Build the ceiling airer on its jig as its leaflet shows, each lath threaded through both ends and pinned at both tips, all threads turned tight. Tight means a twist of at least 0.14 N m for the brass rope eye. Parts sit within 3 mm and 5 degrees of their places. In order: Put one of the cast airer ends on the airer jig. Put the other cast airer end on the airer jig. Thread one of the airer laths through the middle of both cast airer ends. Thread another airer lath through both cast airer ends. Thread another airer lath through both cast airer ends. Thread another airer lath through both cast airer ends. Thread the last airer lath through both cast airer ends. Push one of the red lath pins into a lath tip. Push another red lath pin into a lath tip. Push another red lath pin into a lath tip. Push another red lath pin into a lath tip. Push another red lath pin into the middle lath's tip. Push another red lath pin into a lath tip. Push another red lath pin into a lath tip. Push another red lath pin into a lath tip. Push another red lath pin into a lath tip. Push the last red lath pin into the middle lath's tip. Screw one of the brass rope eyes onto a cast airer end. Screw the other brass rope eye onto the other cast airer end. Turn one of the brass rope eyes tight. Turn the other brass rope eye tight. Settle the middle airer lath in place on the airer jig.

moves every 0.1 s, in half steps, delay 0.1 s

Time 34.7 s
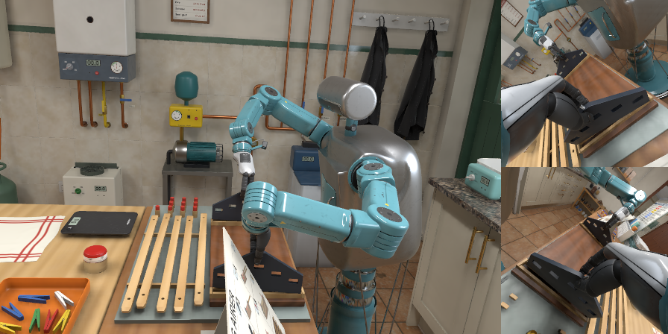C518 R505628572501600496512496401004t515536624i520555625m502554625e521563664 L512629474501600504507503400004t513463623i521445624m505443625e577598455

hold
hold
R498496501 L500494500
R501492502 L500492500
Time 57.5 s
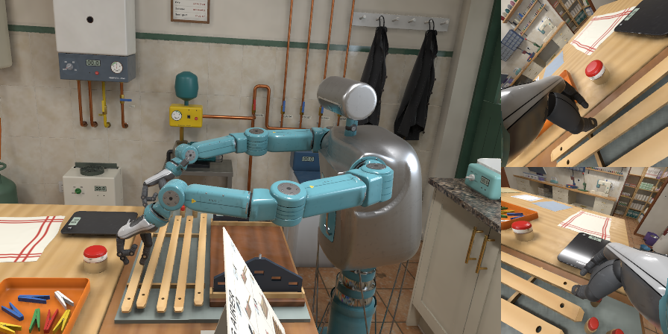C518 R426647579504587450400500493014t515526624i515567626m506544574e512600640 L432646492500600500600500507014t515474625i515433625m506456574e529601492

R502534496 L503528498
R500522500 L502526499
R500512500 L502520499498498501500
L500514500
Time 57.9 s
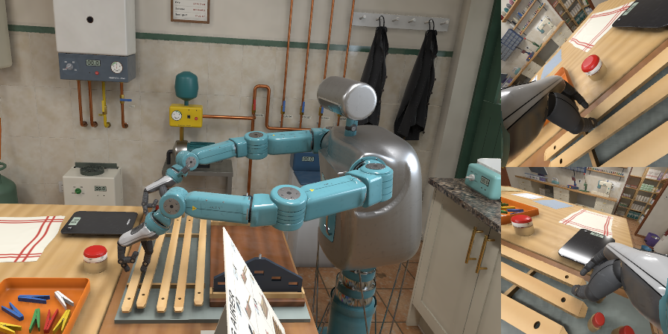C518 R426654579503587450400499492014t515526624i515567626m506544574e512604640 L433652491500600500600500508014t515474625i515433625m506456574e529603491

R496500498 L497508500500500500500
R493500498 L494506499
R492500499 L490500500
R493500500 L491498502
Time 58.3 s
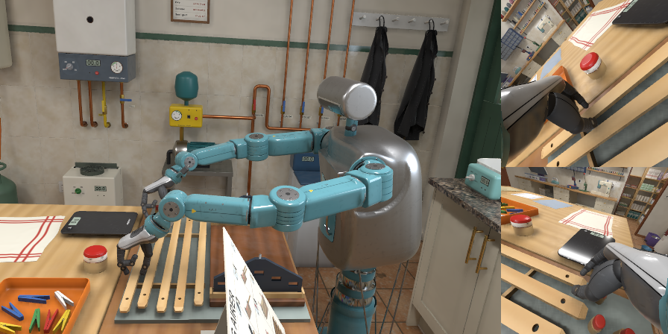C518 R425654579504587450400499492014t515526624i515567626m506544574e513604637 L432654491500600500600500508015t515474625i515433625m506456574e529604492

hold
hold
R503502500 L503502498
R506506501 L506506498
